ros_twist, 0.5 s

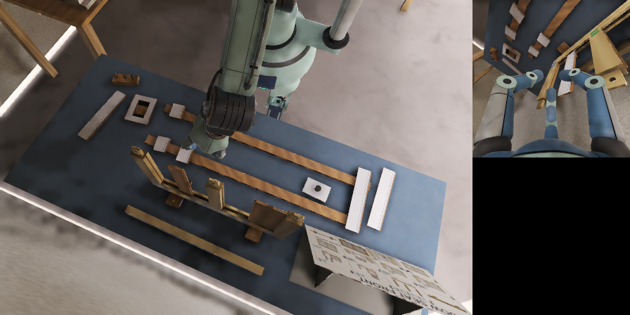R 471 -18 343, -6 -33 -94, 97 20 -13, 31, tips 0 -24 147, 21 12 146, -20 12 146. Base. Camera 742 167 1026, -36 -12 -92, -38 92 3

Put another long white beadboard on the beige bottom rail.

twist: {linear: {x: 0.118, y: -0.088, z: 0.015}, angular: {x: 0.59, y: -0.20, z: -0.40}}
gripper: {position: 0.031}
thumb: {thumb_x: 0.000, thumb_y: 0.000, thumb_z: 0.000}
index: {index_x: 0.000, index_y: 0.000, index_z: 0.000}
middle: {middle_x: 0.000, middle_y: 0.000, middle_z: 0.000}
cmd_vel: {linear: {x: 0.000, y: 0.000}, angular: {z: 0.000}}
